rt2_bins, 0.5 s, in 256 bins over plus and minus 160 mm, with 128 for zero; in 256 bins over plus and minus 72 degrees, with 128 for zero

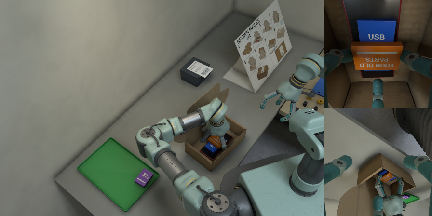R 433 -208 189, 5 34 -94, -66 72 22, 88, tips 0 -52 147, 45 26 147, -45 26 146. L 467 12 45, 9 -17 -98, 54 83 -9, 64, tips 0 45 146, 41 -25 146, -24 -14 144. Base. Camera -225 387 1208, 62 -12 -77, -28 -96 -8

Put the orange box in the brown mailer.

0 128 128 128 128 128 128 96 128 128 128 128 128 128 128 128 128 128 128 128 128 128 128 100 128 139 128 138 121 128 115 120 130 128 128 128
